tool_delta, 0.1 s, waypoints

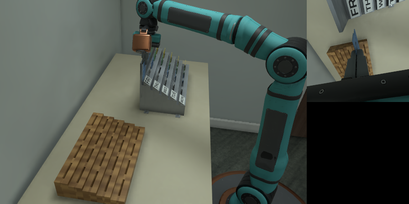R -16 511 1028, -5 99 -13, 99 3 -16, 0. Base. Camera 812, 2 58 82, 100 -4 0

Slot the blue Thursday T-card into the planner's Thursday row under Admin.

R621520480502502500501 B500500500
